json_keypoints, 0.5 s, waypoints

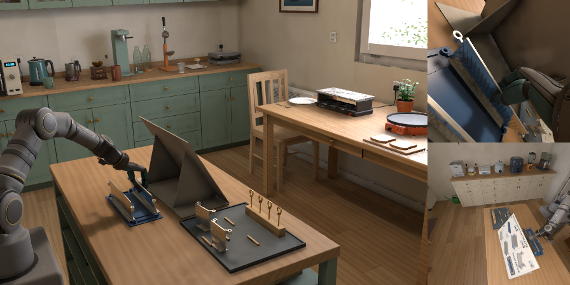R 530 310 62, 7 -22 -97, 100 8 5, 0, tips 13 33 105, 18 45 105, 3 44 105. Base. Camera 66 -1125 716, 45 84 -31, 87 -48 -4
{"arm": {"points": [521.6, 335.5, 179.2, 519.6, 308.7, 61.8, 539.5, 310.4, 62.7], "thumb": [12.6, 32.5, 105.3], "index": [17.9, 45.3, 104.8], "middle": [3.2, 44.3, 104.7]}, "base": [0.0, 0.0, 0.000]}

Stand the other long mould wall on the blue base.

{"arm": {"points": [530.7, 335.8, 188.1, 521.3, 308.2, 71.3, 541.2, 309.8, 71.0], "thumb": [13.2, 42.1, 102.3], "index": [17.3, 41.7, 103.8], "middle": [3.4, 41.9, 103.6]}, "base": [0.2, 0.2, 0.000]}
